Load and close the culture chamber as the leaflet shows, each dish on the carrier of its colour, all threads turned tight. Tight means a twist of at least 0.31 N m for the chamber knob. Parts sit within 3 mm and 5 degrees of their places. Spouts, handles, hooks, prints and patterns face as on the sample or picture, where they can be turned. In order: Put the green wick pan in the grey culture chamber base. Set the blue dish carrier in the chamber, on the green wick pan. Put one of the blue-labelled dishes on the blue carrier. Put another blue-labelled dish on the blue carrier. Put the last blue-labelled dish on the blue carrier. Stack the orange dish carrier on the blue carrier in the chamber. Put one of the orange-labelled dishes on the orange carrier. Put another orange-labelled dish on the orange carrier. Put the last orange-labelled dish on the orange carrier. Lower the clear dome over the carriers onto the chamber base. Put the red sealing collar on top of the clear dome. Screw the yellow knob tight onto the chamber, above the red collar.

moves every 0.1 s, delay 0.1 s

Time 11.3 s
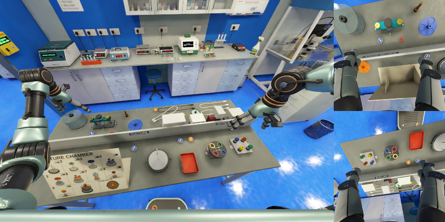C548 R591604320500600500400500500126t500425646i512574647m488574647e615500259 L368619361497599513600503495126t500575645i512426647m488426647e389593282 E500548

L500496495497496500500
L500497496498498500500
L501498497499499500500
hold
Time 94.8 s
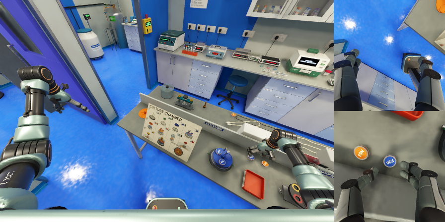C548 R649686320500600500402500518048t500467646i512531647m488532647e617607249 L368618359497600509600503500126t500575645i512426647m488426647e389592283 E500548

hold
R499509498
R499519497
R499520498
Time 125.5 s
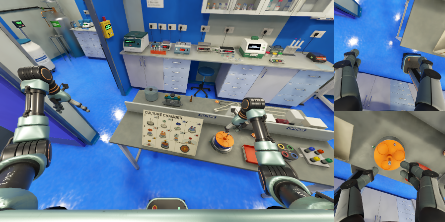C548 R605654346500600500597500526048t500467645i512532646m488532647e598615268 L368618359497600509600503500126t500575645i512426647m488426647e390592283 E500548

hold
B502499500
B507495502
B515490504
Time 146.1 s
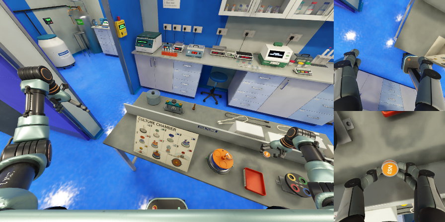C548 R664677318500600500415500553031t500476645i512524646m488523647e623600252 L367618359497600509600503500126t500575645i512426647m488426647e389592283 E500548

R473461494
R457475490
R450486488
R447490488
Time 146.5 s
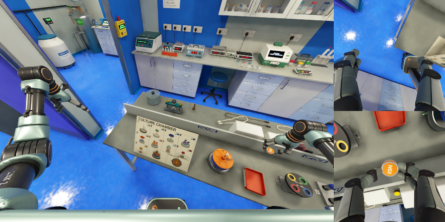C548 R653661316501600500415500553031t500476645i512524646m488523646e632588240 L368618359497600509600503500126t500575645i512426647m488426647e389592283 E500548

R447493488500500501500
R446493488
R446493488
R446493488
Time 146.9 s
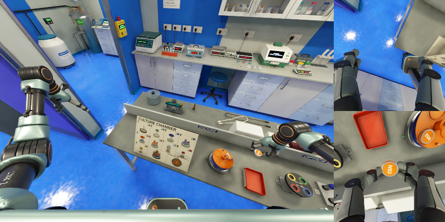C548 R630658311501600500415500553031t500476645i512524646m488523646e636577235 L368618359497600509600503500126t500575645i512426647m488426647e390592284 E500548

R447493488
R447494487
R447495488
R451500489
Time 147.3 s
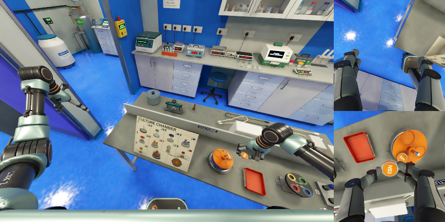C548 R606655306500600500415500553031t500476645i512524646m488523646e633585232 L368618359497600509600503500126t500575645i512426647m488426647e390592283 E500548

R462509492
R472518494
R485523495
R495523497
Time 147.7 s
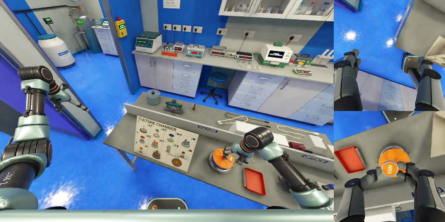C548 R589659303500600500415500553031t500476645i512524646m488523646e615611228 L368618359497600509600503500126t500575645i512426647m488426647e390592284 E500548

R501513498
hold
R501500499
hold
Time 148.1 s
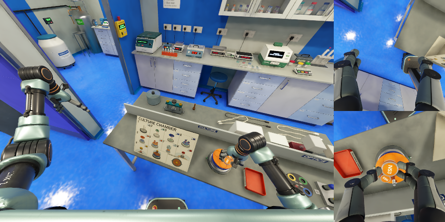C548 R588665303500600500415500553031t500476645i512524646m488523646e609616226 L368618359497600509600503500126t500575645i512426647m488426647e390592284 E500548

hold
hold
hold
R502499499
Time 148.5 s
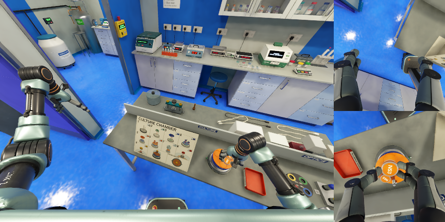C548 R588665303500600500415500553031t500476645i512524646m488523646e609616226 L368618359497600509600503500126t500575645i512426647m488426647e390592283 E500548

hold
R501500499
hold
hold
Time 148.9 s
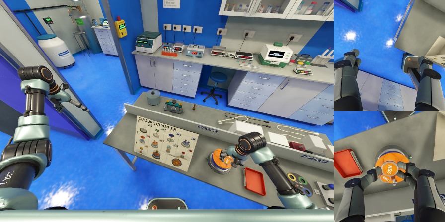C548 R588665303500600500415500553031t500476645i512524646m488523646e609616226 L368618359497600509600503500126t500575645i512426647m488426647e390592284 E500548

R500511499
R500523499
R500524499
R501520499
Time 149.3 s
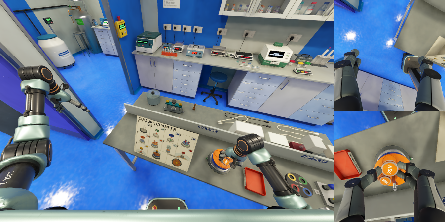C548 R588670303500600500415500553031t500476645i512524646m488523646e606618225 L368618359497600509600503500126t500575645i512426647m488426647e390592283 E500548

R501515499
R500510499
hold
R501501499
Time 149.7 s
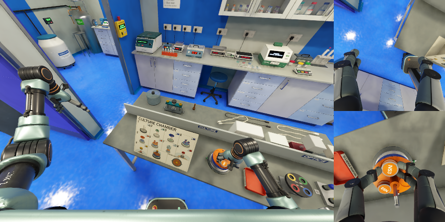C548 R588678303500600500415500553031t500476645i512524646m488523646e601621224 L368618359497600509600503500126t500575645i512426647m488426647e390592284 E500548

hold
hold
Rt500506499i500494499m500495499
Rt500502500i500498500m500498500
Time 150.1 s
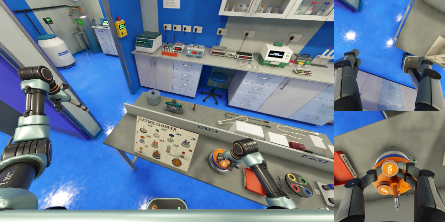C548 R588678303500600500415500553031t500476645i512524646m488523646e601621224 L368618359497600509600503500126t500575645i512426647m488426647e390592284 E500548

R500498499t500499500i500501500m500501500
Rt500498500i500502500m500502500
Rt500497500i500504500m500504500
Rt500496500i500505500m500505500
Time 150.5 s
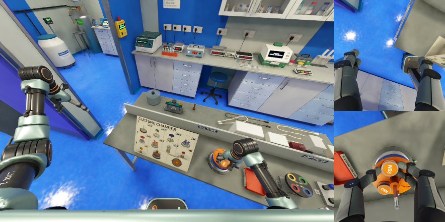C548 R588678303500600500415500553035t500473646i512526647m488525647e601621224 L368618359497600509600503500126t500575645i512426647m488426647e390592284 E500548

Rt500496500m500505500
Rm500504500
Rt500498500
hold
hold
